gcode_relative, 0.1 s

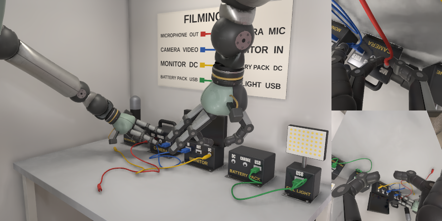R 526 -171 193, 17 20 -97, -77 64 -1, 24, tips 0 -22 129, 23 103 129, 0 20 130, -23 102 129. L 770 302 54, 66 -40 -64, 17 90 -40, 4, tips 0 12 144, 23 -79 145, 0 -10 146, -23 -84 143. Base. Camera -16 -510 395, 73 66 -20, 67 -74 0

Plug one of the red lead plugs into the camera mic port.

T1 G91 G1 X0.0 Y0.0 Z0.0 A0.0 B0.0 C0.0 S23.7
T2 G91 G1 X1.6 Y0.0 Z-0.2 A0.0 B0.0 C0.0 S0.0
T2 M100 (thumb) 0.0 -1.2 -1.1
T2 M100 (middle) 0.0 1.5 -2.0
